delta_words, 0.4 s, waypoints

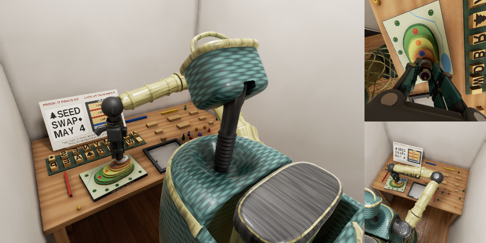R -266 612 775, 0 100 0, -11 0 99, 27. Base. Camera 740, 2 49 87, 100 -5 0

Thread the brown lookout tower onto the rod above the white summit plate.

R down 4 cw 11 close 13 B500500500
